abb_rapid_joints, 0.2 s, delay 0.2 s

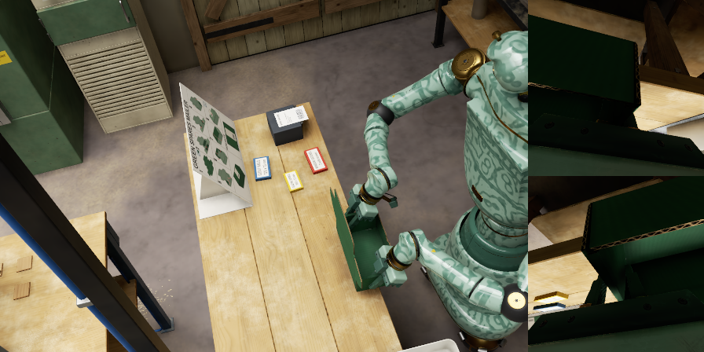R joints 64 22 -73 101 63 -109 -69, 550 -78 847, 52 -5 -86, 11 99 1, 31. L joints 68 37 -79 103 60 -84 -92, 564 141 831, 53 -8 -85, 12 99 -2, 9. Torso joints 289. Base. Camera 882 823 2316, -7 -63 -78, -95 29 -15
T_ROB_R: MoveAbsJ [64.2,22.1,-72.9,100.6,63.3,-109.0,-68.9], vmax, fine, tool0;
T_ROB_R: g_MoveTo 31.3;
T_ROB_L: MoveAbsJ [67.7,36.8,-79.0,103.4,59.7,-83.6,-92.4], vmax, fine, tool0;
T_ROB_L: g_MoveTo 9.2;
Set_torso [289.3];
Set_base [0.0,0.0,0.0];

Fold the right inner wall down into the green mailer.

T_ROB_R: MoveAbsJ [64.2,21.7,-73.1,100.2,62.9,-109.7,-68.3], vmax, fine, tool0;
T_ROB_R: g_MoveTo 0.3;
T_ROB_L: MoveAbsJ [67.5,36.9,-79.1,103.1,59.3,-82.8,-92.9], vmax, fine, tool0;
T_ROB_L: g_MoveTo 0.0;
